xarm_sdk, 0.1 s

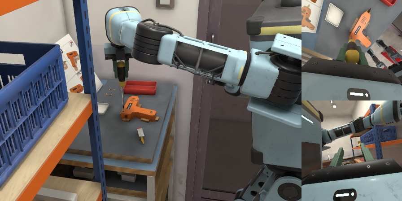R 259 10 1134, 6 87 48, 100 -9 3, 52. L 572 62 1080, 2 -4 -100, -85 -52 1, 29. Base. Camera 16 989 1571, 37 -79 -49, -91 -42 0
right.set_servo_cartesian([259.3, 9.8, 1134.5, 3.7, -61.0, -98.3])
right.set_gripper_position(401)
left.set_servo_cartesian([571.6, 62.1, 1079.7, 179.6, -2.7, -58.4])
left.set_gripper_position(223)
base.move(0.0, 0.0, 0.0)

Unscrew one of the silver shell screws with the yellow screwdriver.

right.set_servo_cartesian([259.3, 9.7, 1134.3, 3.6, -61.0, -98.3])
left.set_servo_cartesian([572.2, 62.4, 1079.5, 179.1, -2.6, -85.4])
left.set_gripper_position(0)
base.move(0.0, 0.1, 0.0)
